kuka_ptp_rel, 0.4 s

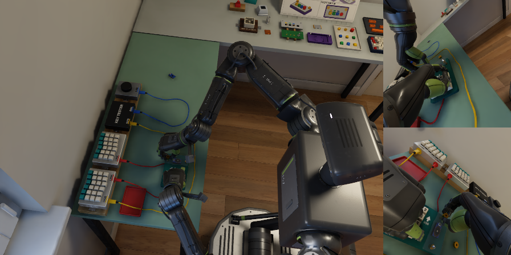R joints 107 44 -126 117 46 -57 93, 492 -173 48, 2 1 -100, 100 -1 2, 7, tips 15 37 123, 23 60 125, 6 58 125, -9 40 58, -21 40 53. L joints 44 11 -49 92 64 -75 -31, 438 -76 12, 1 -11 -99, -7 99 -11, 0, tips 33 -78 94, 28 -109 121, 6 -40 64, -10 -38 59, -22 -38 55. Torso joints 406. Base. Camera 379 390 1140, 3 -55 -84, -99 -12 4

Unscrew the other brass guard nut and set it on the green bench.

R: PTP_REL {A1 6.43, A2 2.95, A3 -9.67, A4 -6.13, A5 18.79, A6 28.81, A7 -42.86}
R: GRIP(0.0)
R: SET_ring({ring_x -0.5, ring_y 2.5, ring_z -2.8})
R: SET_little({little_x -0.5, little_y 1.3, little_z -1.9})
L: PTP_REL {A1 -0.05, A2 0.08, A3 0.03, A4 0.13, A5 0.01, A6 -0.01, A7 0.01}
